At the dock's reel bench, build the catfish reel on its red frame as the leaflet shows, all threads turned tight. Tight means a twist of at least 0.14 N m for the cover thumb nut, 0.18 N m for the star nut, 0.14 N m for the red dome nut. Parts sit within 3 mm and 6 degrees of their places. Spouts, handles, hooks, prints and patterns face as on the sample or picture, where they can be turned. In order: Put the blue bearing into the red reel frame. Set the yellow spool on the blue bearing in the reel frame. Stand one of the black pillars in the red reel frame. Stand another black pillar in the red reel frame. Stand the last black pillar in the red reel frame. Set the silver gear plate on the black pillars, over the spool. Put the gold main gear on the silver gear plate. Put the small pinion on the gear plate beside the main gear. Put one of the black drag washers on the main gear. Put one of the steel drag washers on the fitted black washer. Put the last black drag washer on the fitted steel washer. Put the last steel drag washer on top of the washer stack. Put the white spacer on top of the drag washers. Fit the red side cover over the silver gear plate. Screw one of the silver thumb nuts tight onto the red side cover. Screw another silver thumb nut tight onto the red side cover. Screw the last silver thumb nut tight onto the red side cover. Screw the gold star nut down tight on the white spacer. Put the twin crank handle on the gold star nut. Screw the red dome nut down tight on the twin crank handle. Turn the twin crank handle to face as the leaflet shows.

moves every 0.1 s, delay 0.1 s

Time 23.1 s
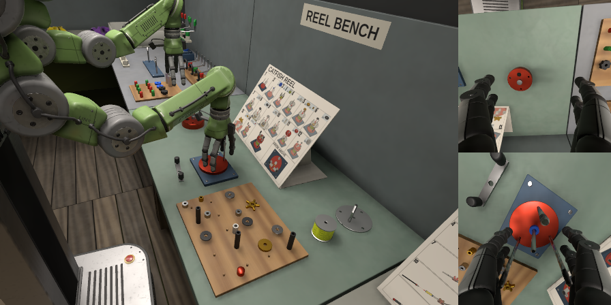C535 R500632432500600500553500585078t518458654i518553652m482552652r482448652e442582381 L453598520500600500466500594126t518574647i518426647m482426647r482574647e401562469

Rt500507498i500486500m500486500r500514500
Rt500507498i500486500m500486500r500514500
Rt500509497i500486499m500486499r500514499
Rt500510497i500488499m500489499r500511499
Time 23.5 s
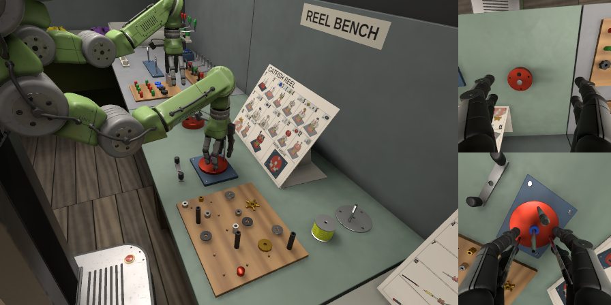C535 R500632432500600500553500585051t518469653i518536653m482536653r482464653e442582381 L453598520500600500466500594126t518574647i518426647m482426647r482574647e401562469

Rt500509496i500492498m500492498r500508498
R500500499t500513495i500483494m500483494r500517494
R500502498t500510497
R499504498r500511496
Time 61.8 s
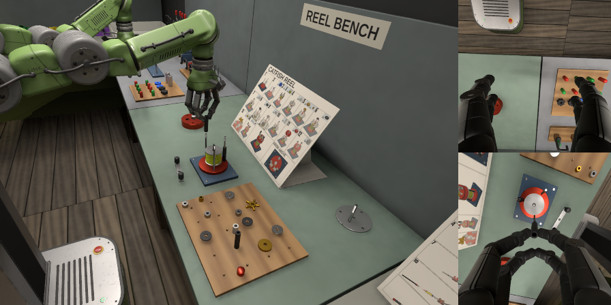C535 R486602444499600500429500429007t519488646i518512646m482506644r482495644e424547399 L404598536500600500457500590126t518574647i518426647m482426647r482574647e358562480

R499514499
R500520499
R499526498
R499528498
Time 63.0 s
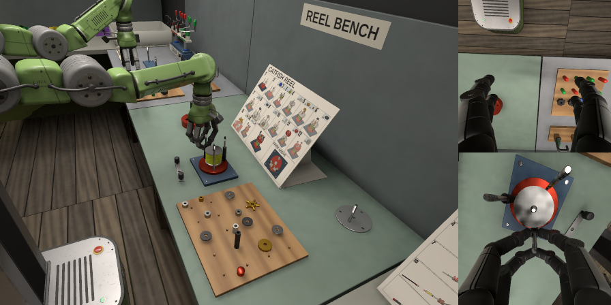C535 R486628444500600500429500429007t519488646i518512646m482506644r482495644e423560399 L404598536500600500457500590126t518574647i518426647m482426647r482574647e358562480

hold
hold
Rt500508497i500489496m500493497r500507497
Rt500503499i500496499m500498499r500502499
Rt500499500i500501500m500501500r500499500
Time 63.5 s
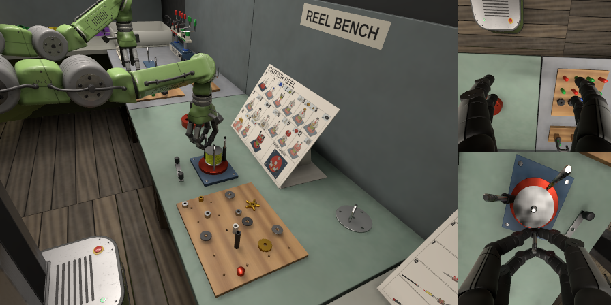C535 R486628444500600500429500429007t519488646i518512646m482506644r482495644e423560399 L404598536500600500457500590126t518574647i518426647m482426647r482574647e358562480

Rt500499500i500501500m500501500r500499500
Rt500498500i500502500m500502500r500498500
Rt500498500m500502500r500498500
Rt500497500i500503500m500503500r500497500
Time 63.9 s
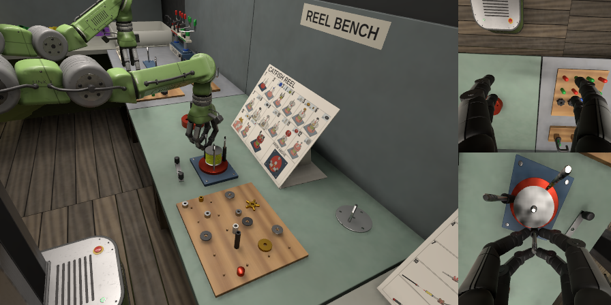C535 R486628444500600500429500429012t519486646i518514646m482508644r482493644e423560399 L404598536500600500457500590126t518574647i518426647m482426647r482574647e358562480

Ri500502500m500504501r500495501
Ri500502500m500506502r500494502
Rt500499500m500506502r500494502
Ri500501500r500495501
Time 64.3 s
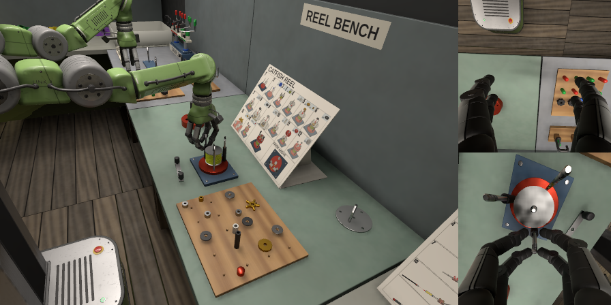C535 R486628444500600500429500429017t519483647i518516646m482513646r482487645e423560399 L404598536500600500457500590126t518574647i518426647m482426647r482574647e358562480

Rr500496501
Rm500502500
hold
hold
R499492499
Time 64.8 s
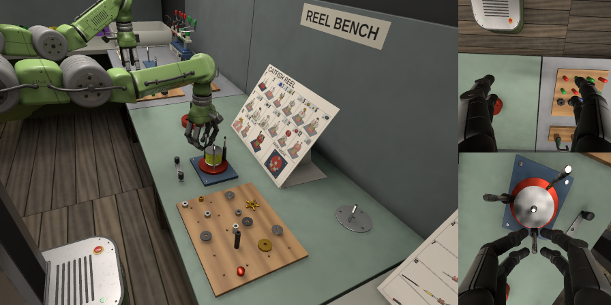C535 R486628444500600500429500429018t519483647i518517647m482517646r482483646e423560399 L404598536500600500457500590126t518574647i518426647m482426647r482574647e358562480

R499483499
R500470499
R500461497500502500500
R502460492500510500500
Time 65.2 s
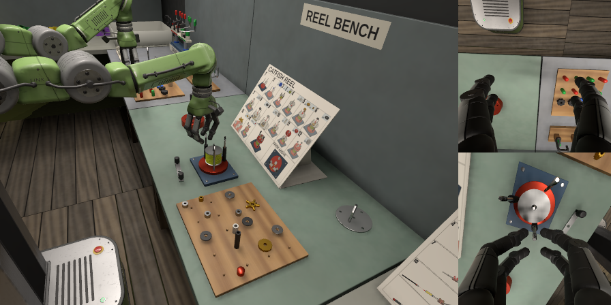C535 R486619444500600500429501429018t519483647i518517647m482517646r482483646e423558398 L404598536500600500457500590126t518574647i518426647m482426647r482574647e358562480

R506466485500519501500
R509480479500528501500
R512492474500534500500
R513500472499537500500
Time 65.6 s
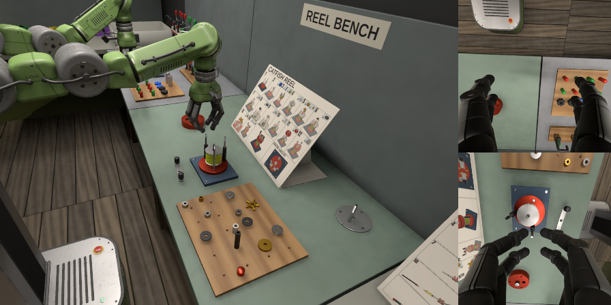C535 R489607438500600501410500456018t519483647i518517647m482517646r482483646e424553396 L404598536500600500457500590126t518574647i518426647m482426647r482574647e358562480

R513502471499537500500
R513503470500536500500e507503489
R513503470500536500500
R512504469500537500500
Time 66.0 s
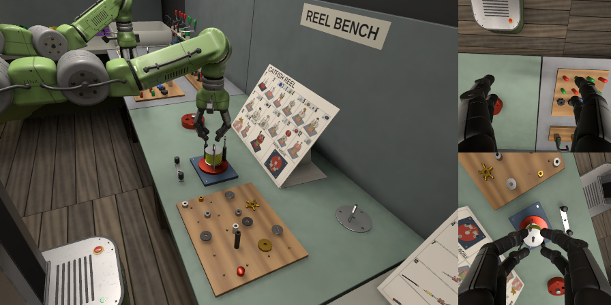C535 R495608425500600500400500509018t519483647i518517647m482517646r482483646e426555391 L404598536500600500457500590126t518574647i518426647m482426647r482574647e358562480

R512505468500537500500
R512505468500536500500 L499499499
R512504467500536500500
R511504467500537500500
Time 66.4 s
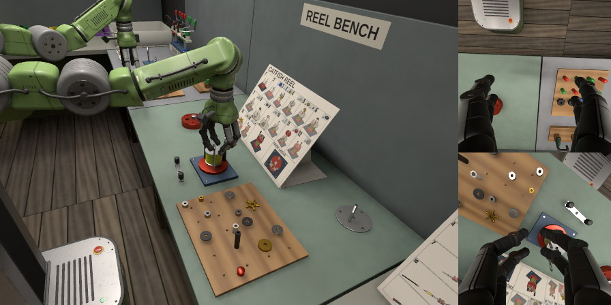C535 R501610412500600500420500560018t519483647i518517647m482517646r482483646e429558386 L404598536500600500457500590126t518574647i518426647m482426647r482574647e358562480

R511504466500537500500
R510504466499536500500
R509505465499536500500
R509505465500537500500
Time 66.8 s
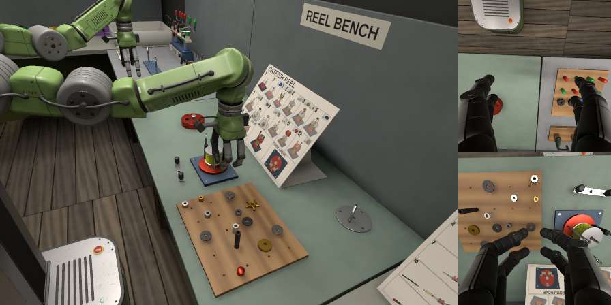C535 R506613398500600500463500593018t519483647i518517647m482517646r482483646e432561381 L404598536500600500457500590126t518574647i518426647m482426647r482574647e358562480

R508504465500537500500
R507504465499536499500
R506504465499536499500
R505505465500536500500
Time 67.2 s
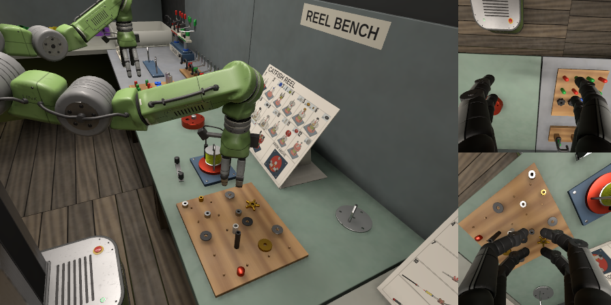C535 R510615382500600500517500598018t519483647i518517647m482517646r482483646e434563375 L404598536500600500457500590126t518574647i518426647m482426647r482574647e358562480

R504504465500537500500
R504504465500537500500
R503504466500537500500e505500486
R502504467499536500500e504499487
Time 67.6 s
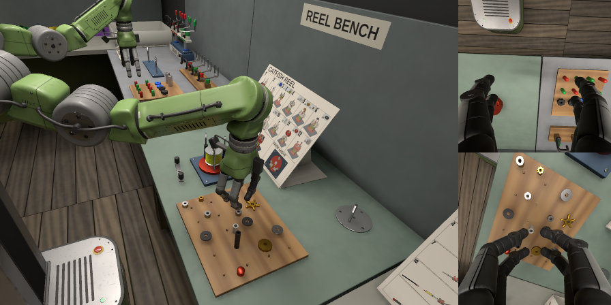C535 R513617367500600500567500575018t519483647i518517647m482517646r482483646e436565368 L404598535500600500457500590126t518574647i518426647m482426647r482574647e358562480

R502505469499536500500e503500487
R502504471500534499500
R501503474500531499500
R500502480500523500500
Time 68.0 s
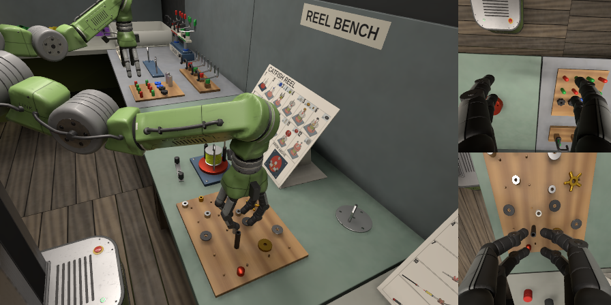C535 R514619354500600500595500531018t519483647i518517647m482517646r482483646e438565363 L404598535500600500457500590126t518574647i518426647m482426647r482574647e358563480

R499501488500515500500
R499500494499508500500
hold
hold
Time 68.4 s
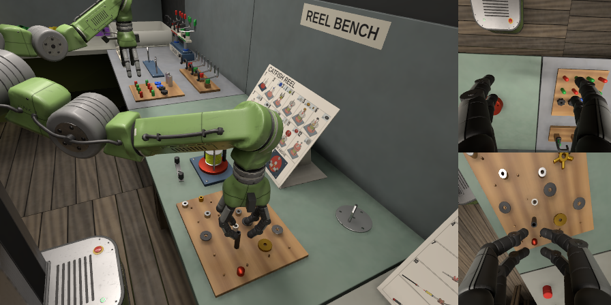C535 R515620349500600500599500512018t519483647i518517647m482517646r482483646e439566360 L404598535500600500457500590126t518574647i518426647m482426647r482574647e358562480

hold
hold
R499509501
R499518501
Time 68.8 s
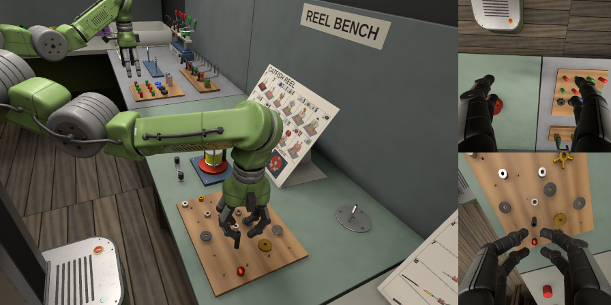C535 R515620350500600500599500512018t519483647i518517647m482517646r482483646e439566360 L404598535500600500457500590126t518574647i518426647m482426647r482574647e358562480

R498522500
R499520500
R499516500500500499500
R499510500
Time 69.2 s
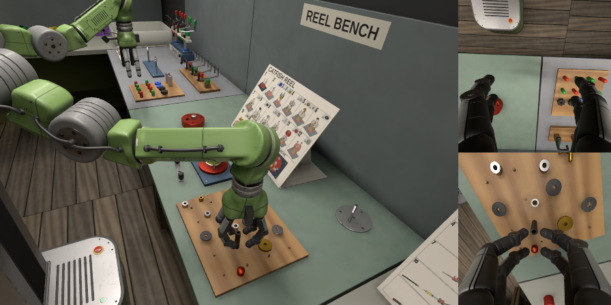C535 R515630350499600500599501512018t519483647i518517647m482517646r482483646e438568360 L404598535500600500457500590126t518574647i518426647m482426647r482574647e358562480

R498505500
hold
hold
hold
Rt500505500i500495500m500496500r500505500
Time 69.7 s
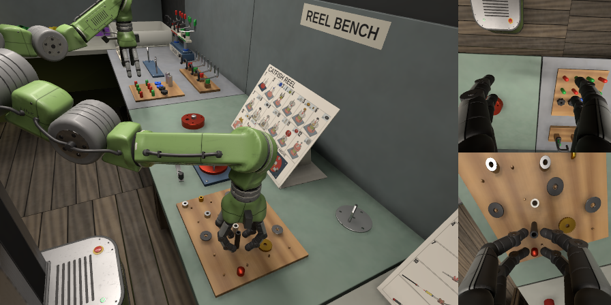C535 R515632350500600500599500512018t519483647i518517647m482517646r482483646e438570360 L404598535500600500457500590126t518574647i518426647m482426647r482574647e358562480

R499499500500501500500
Rt500505500i500495500m500496500
R499499500500499500500t500503500i500496500m500496500r500504500
Rt500502499i500497499m500498499r500502499
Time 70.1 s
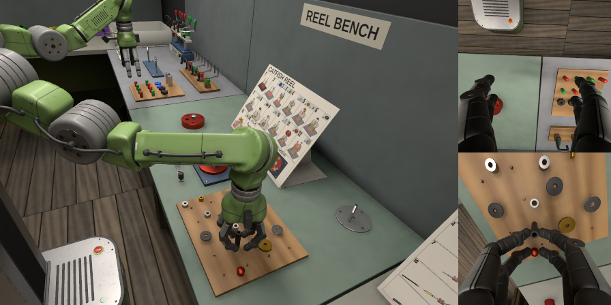C535 R515632350500600500599500511010t519487647i518513647m482514646r482487646e438569360 L404598535500600500457500590126t518574647i518426647m482426647r482574647e358562480

Rt500506497i500490496m500493497r500508497
Rt500510495i500485493m500487494r500513494
R499498500t500511495i500484492m500487494r500513494
R499493500t500511496i500483493m500490496
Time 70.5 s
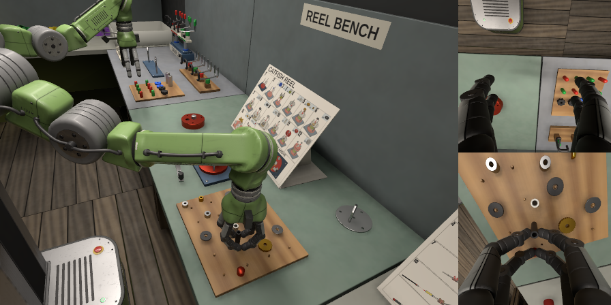C535 R515632350500600500599500512007t519489646i518512646m482507644r482495644e438569360 L404598535500600500457500590126t518574647i518426647m482426647r482574647e358562480

R499487500i500484493r500509496
R498479503
R497473508t500511495
R493471523500501500500
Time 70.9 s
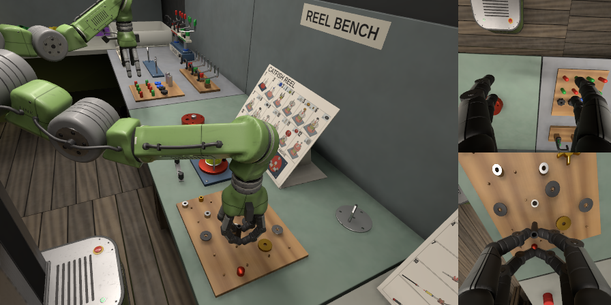C535 R515626351500600500599500512006t519489646i518511646m482506644r482495644e438568360 L404598535500600500457500590126t518574647i518426647m482426647r482574647e358562480

R490473538
R488477547
R487479551
R487480552501501501500
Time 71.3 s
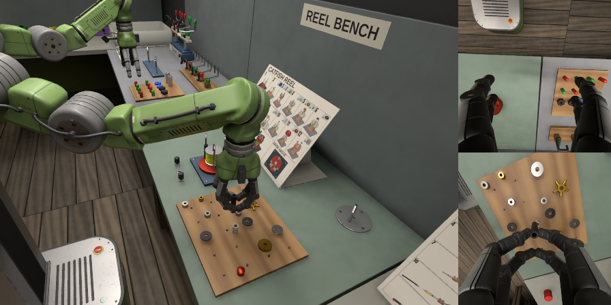C535 R510615367501600500599499511006t519489646i518512646m482506644r482495644e435568366 L404598535500600500457500590126t518574647i518426647m482426647r482574647e358562480

R487482551
R487483551
R487482551500501500500
R487482550
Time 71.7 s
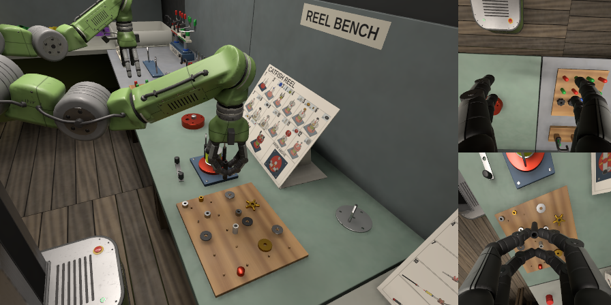C535 R505607389500600500599500510006t519489646i518512646m482506644r482495644e432567375 L404598536500600500457500590126t518574647i518426647m482426647r482574647e358562480

R487483550e498486521 Le501501501
R488486549
R488489546501501500500
R490497535
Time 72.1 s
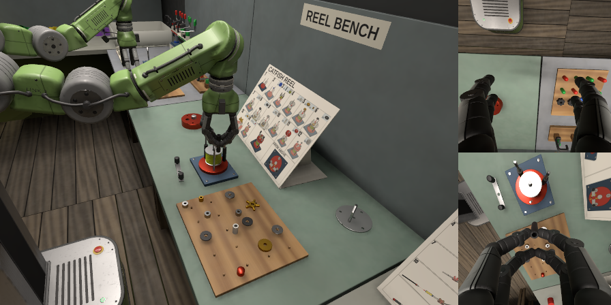C535 R499601411500600499600500509006t519489646i518512646m482506644r482495644e430562385 L404598536500600500457500590126t518574647i518426647m482426647r482574647e358563480

R494503522
R497504510
hold
R499499499
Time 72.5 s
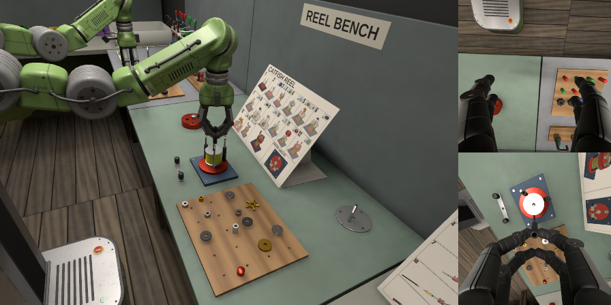C535 R497601420500600500600500509006t519489646i518512646m482506644r482495644e430563390 L404598536500600500457500590126t518574647i518426647m482426647r482574647e358563480

hold
hold
R499503499
R499508498
R499512498
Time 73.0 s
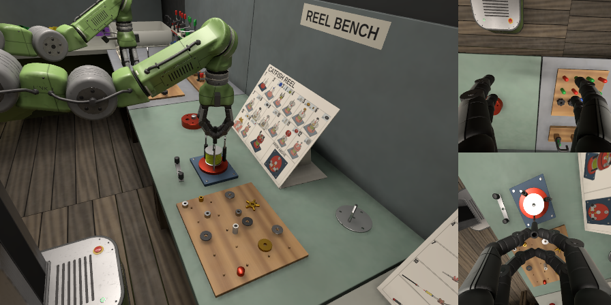C535 R497602420500600500600499509006t519489646i518512646m482506644r482495644e430563389 L404598536500600500457500590126t518574647i518426647m482426647r482574647e358563480

R499515498
R499520499
R499525499
R499528499500500500500
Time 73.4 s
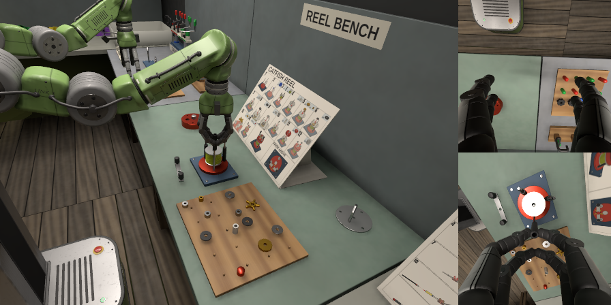C535 R497609419500600500600500509006t519489646i518512646m482506644r482495644e429567389 L404598536500600500457500590126t518574647i518426647m482426647r482574647e358563480

R499529499
R499528499
R499526499
R499520499
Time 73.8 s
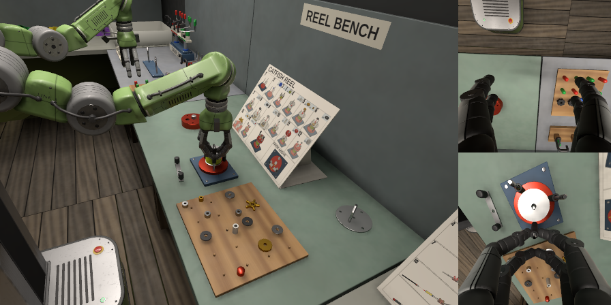C535 R497622419500600500600500509006t519489646i518512646m482506644r482495644e428573388 L404598536500600500457500590126t518574647i518426647m482426647r482574647e358563480

R499513500
R499506500
R499501499
hold
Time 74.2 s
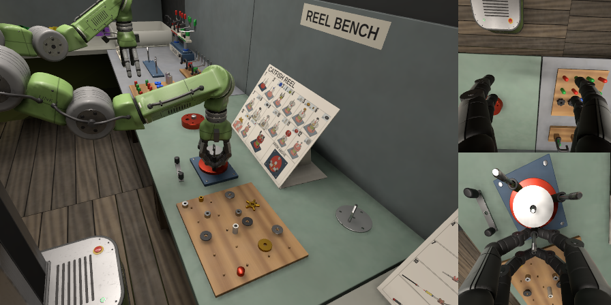C535 R497628420500600500600500509006t519489646i518512646m482506644r482495644e427575388 L404598536500600500457500590126t518574647i518426647m482426647r482574647e358563480

hold
Rt500509496i500488495m500494497r500507497
Rt500503499i500496499m500498499r500502499
Rt500499500i500501500m500501500r500499500
Rt500498500i500501500m500501500
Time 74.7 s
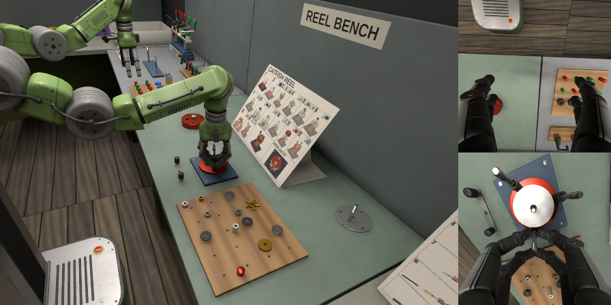C535 R497628419500600500600500509007t519489646i518512646m482507644r482494644e427575388 L404598536500600500457500590126t518574647i518426647m482426647r482574647e358563480

Rt500498500i500501500m500502500r500498500
Rt500498500i500502500m500502500r500498500
Rt500497500i500503500m500503500r500496500
Rm500503501r500496501
Rt500498500i500502500m500505502r500494502
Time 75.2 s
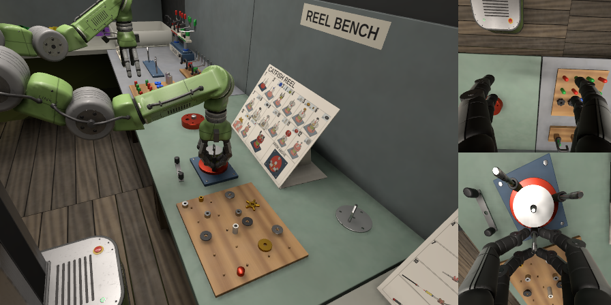C535 R497628419500600500600500509013t519485647i518515647m482509644r482491644e427575388 L404598536500600500457500590126t518574647i518426647m482426647r482574647e358563480

Rm500505502r500494502
Ri500501500m500505502
Rr500496501
Rm500503501
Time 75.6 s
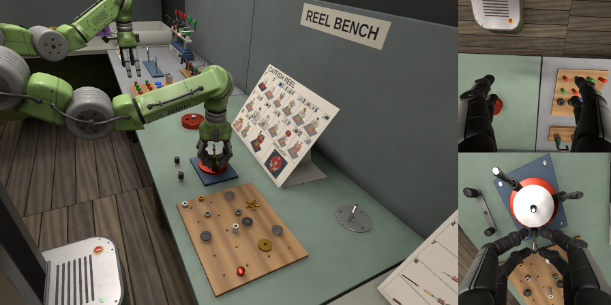C535 R497628419500600500600500509017t519483647i518517647m482515646r482485646e427575388 L404598536500600500457500590126t518574647i518426647m482426647r482574647e358563480

hold
Rm500501500
R499498499e503504501
R499490499
R499479499
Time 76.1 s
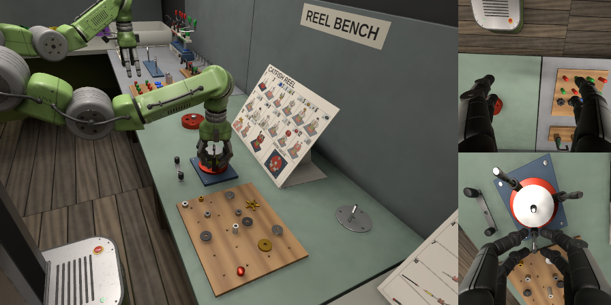C535 R497628419500600500600500509018t519483647i518517647m482517647r482483647e427575388 L404598536500600500457500590126t518574647i518426647m482426647r482574647e358563480

R500463499
R500454497
R505457488
R509469478
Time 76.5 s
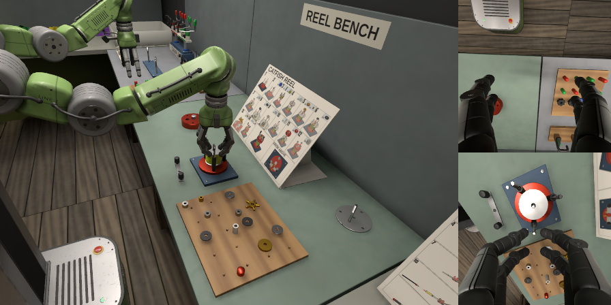C535 R497614419501600500600499509018t519483647i518517647m482517647r482483647e429572389 L404598536500600500457500590126t518574647i518426647m482426647r482574647e358563480

R509491477
R506509483
R503512491
hold
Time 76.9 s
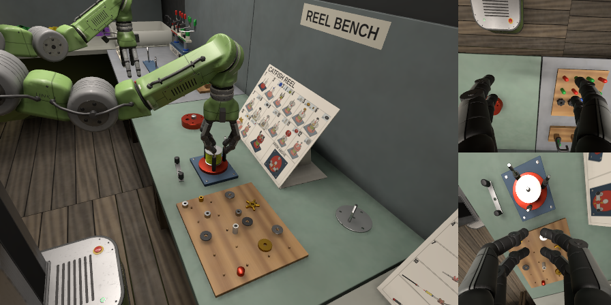C535 R501609411500600500600500509018t519483647i518517647m482517647r482483647e431569386 L404598536500600500457500590126t518574647i518426647m482426647r482574647e358563480

hold
hold
hold
hold
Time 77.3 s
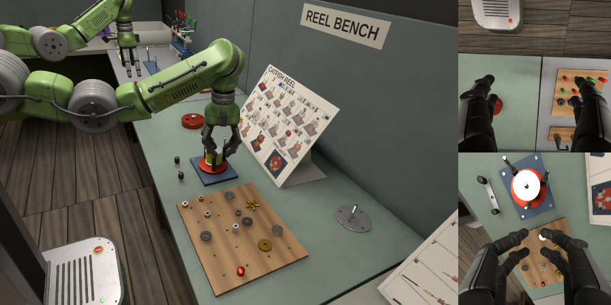C535 R501610410500600500600500509018t519483647i518517647m482517647r482483647e431569385 L404598536500600500457500590126t518574647i518426647m482426647r482574647e358563480

Rt500497501i500503501m500503501r500497501
Rt500483504i500517504m500517504r500483504
R499499499t500467504i500537504m500537504r500463504
Rt500454500i500546500m500546500r500455500
Rt500461497i500541496m500541496r500459496
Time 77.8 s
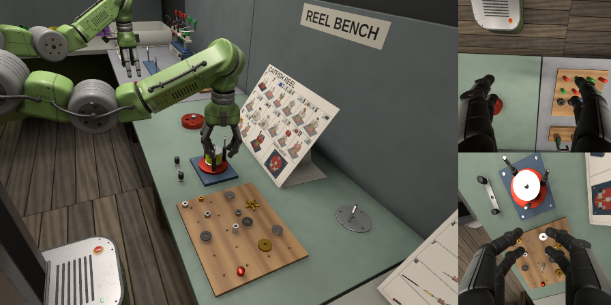C535 R502610410500600500600500509049t519467651i518533651m482533651r482467651e431569385 L404598536500600500457500590126t518574647i518426647m482426647r482574647e358563480

hold
Rt499488497i500512497m500512497r500487497
hold
hold
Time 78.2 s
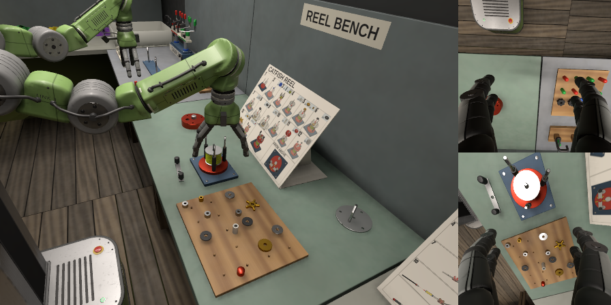C535 R501610410500600500600500509126t519428648i518572647m482572647r482428647e431569385 L404598536500600500457500590126t518574647i518426647m482426647r482574647e358563480

hold
Rt500501500 B502498500
B508493500
B516485500
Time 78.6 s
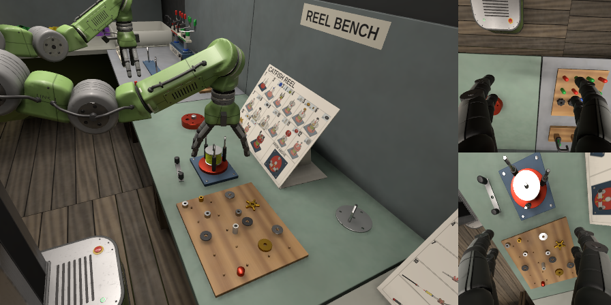C535 R502610410500600500600500509126t518425647i518574647m482574647r482426647e432569385 L404598536500600500457500590126t518574647i518426647m482426647r482574647e358563480

B523478500
B530471500
B537465500
B542460500
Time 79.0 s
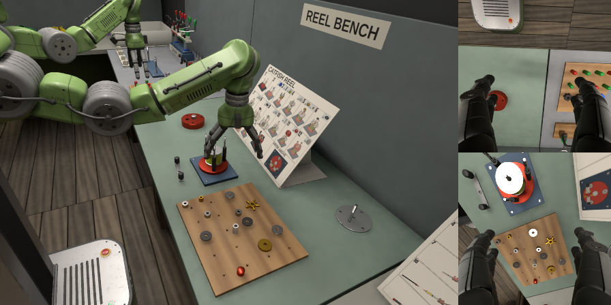C535 R513610406500600500600500509126t518426647i518574647m482574647r482426647e444569381 L416598532501600500457501590126t518574647i518426647m482426647r482574647e370563476

B545457500
B547455500
B549454500
B549454499
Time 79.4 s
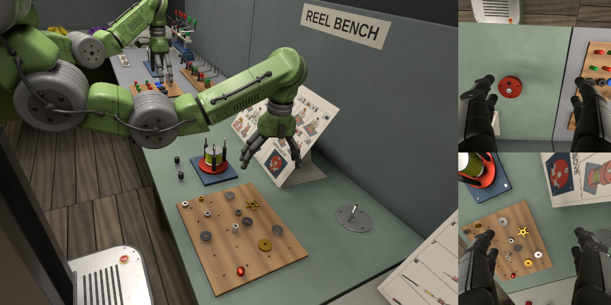C535 R539610398500600500600500509126t518426647i518574647m482574647r482426647e469569373 L442598523500600500457500590126t518574647i518426647m482426647r482574647e395563467

B547456499
B544458500
B541461500
B536466500
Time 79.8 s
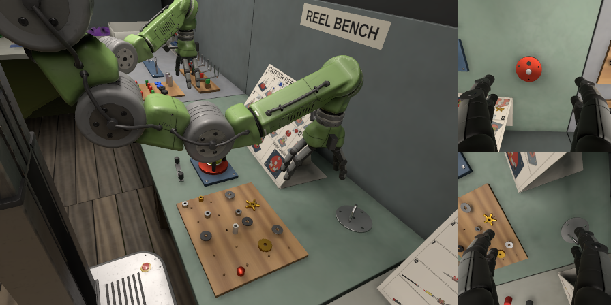C535 R566611388500600500600500509126t518426647i518574647m482574647r482426647e495569364 L469598514500600500457500590126t518574647i518426647m482426647r482574647e422563458

B529472500
B522479500
B515486500
B508493500
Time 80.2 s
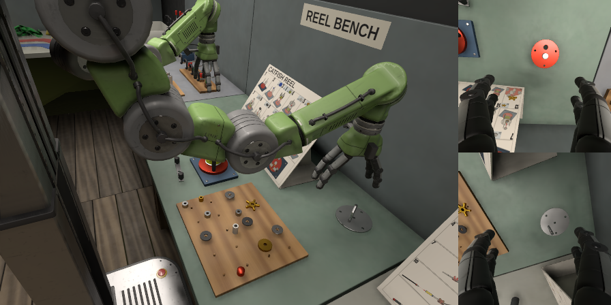C535 R584611382500600500600500509126t518426647i518574647m482574647r482426647e512569358 L486598508500600500457500590126t518574647i518426647m482426647r482574647e439563452

hold
hold
hold
hold
